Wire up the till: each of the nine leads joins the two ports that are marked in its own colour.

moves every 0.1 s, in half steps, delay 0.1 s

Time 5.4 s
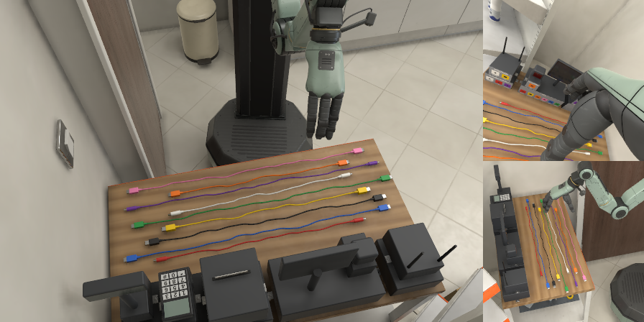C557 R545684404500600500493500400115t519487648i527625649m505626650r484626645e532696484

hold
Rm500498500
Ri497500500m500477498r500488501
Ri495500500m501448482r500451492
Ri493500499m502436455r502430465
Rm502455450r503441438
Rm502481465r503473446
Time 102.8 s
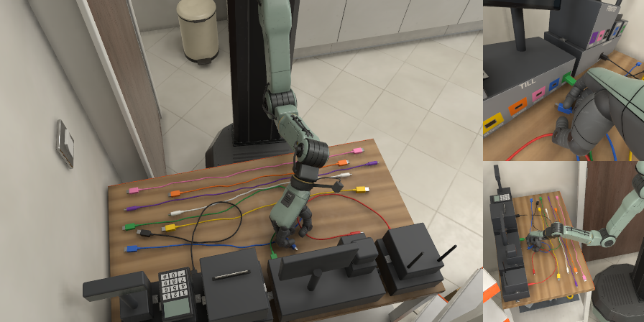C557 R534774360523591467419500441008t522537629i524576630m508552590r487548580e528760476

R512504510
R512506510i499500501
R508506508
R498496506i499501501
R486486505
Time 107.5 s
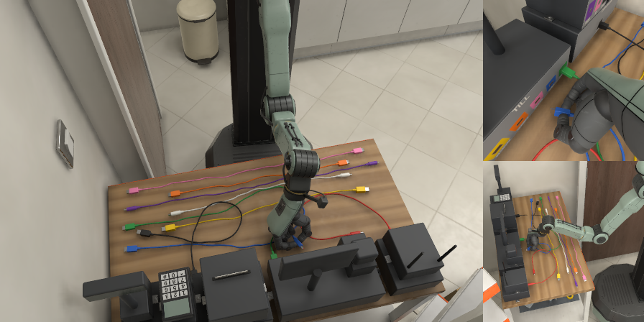C557 R535775358546586476415535461000t522543629i525567631m508554576r487551567e525754464

Rt500495500i499507500m500498508r500499506
Rt500490500i498512500m500500509r500500509
Rt500490501i498512500m500500507r500499507
Ri499510500m500500506r500499506
Rt500498500i499507501r500498504
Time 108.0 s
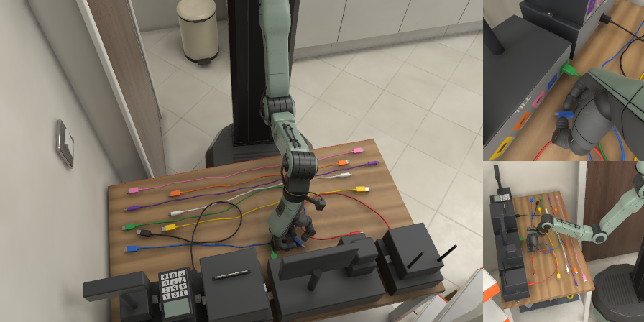C557 R536775358549584477416539463011t522535628i524577630m508553585r487550576e525753463

Ri499506501
R500502500t500502500i499502501
R498494502498500502500t500504500i500497501
R494486504496498504500
R492482508492496512500i500495500
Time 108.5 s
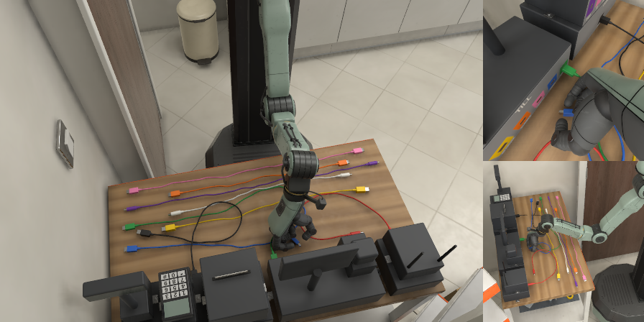C557 R536775358548585477415538463014t522534629i523581630m508553589r487548580e525754463

R490486510491496522500t500501499i500499499r500500499
R490492512489494526500t500498500i500499500r500501500
R490494510487494527500r500500501
R490496510487496525500t501502499i501496499m500500499r500500499
R488498510489496522500t500501500i500499500m500500501r500499500
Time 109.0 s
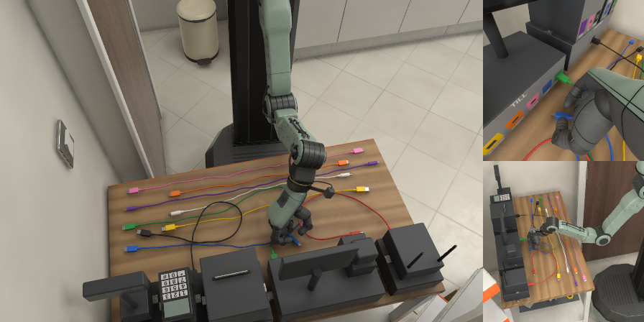C557 R533771360532590471412517456011t522535628i523577630m508553589r487549580e527757469

R490500510491496518500t500502500i500498500m499500500
R492500508492496512500t500500501i500501501m500500501r500500501
R494500504494498506500
R498500502i500501500
hold
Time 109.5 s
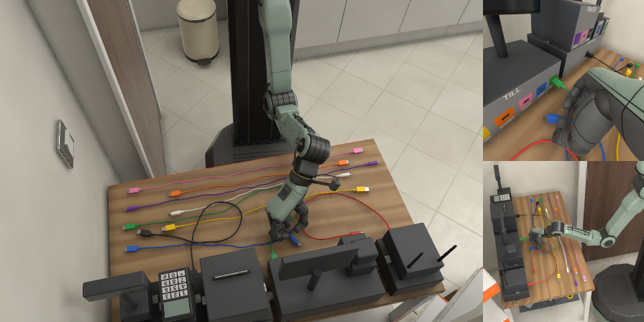C557 R530771362520591464412500452008t522537629i524576631m508553589r487548580e528760475

hold
R510504492500490500500
R517506485500480500500
R512512488500480500500
R506518494500486500500
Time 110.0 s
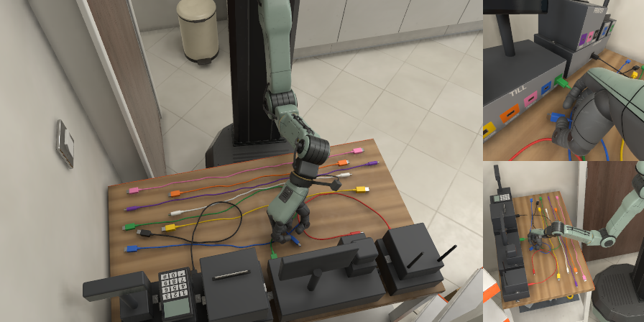C557 R532772361522591466416500446008t522537629i524576630m508553590r487548580e528760475

R508514504
R510504512500498500500
R512498512
R512498512
R512500512
